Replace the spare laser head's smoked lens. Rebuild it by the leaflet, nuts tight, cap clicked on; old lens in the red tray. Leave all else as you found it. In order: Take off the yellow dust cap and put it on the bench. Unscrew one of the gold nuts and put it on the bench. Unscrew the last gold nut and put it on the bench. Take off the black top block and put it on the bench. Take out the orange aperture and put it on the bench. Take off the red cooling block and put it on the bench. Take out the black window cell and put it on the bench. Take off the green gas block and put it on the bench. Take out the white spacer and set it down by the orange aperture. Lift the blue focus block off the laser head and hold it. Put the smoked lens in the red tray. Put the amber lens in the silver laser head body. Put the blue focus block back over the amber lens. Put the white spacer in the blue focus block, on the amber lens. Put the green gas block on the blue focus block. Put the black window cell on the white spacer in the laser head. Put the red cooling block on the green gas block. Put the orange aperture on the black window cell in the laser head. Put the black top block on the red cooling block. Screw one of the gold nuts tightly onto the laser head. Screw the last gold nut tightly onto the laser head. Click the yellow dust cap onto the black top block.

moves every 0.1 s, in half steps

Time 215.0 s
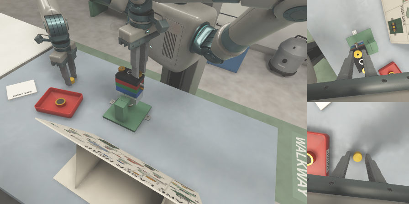C547 R417663427500600500518500598044e386565499 L496611385500600500435500424024e573526355

hold
L503502501
L503510501
L503514501500524500500
L501510502500568500500
L503504501501610502500
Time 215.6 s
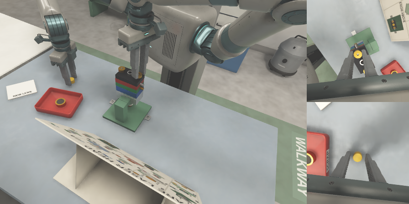C547 R417663427500600500518500598044e386565499 L496612385501600500426500432024e573528353

L503504501501636502500e485556450
L503504501501644502500
L503502501500646500500
L503502501500646500500
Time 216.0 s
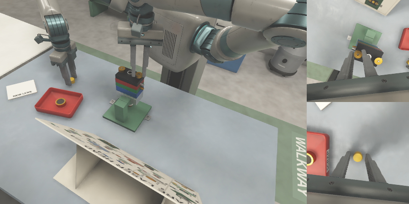C547 R417663427500600500518500598044e386565499 L496612385500600500400500504024e570537345

L503502501500646500500e476560458
L503502501500646500500
L503502501500648500500
L503502501502648499500e476558467
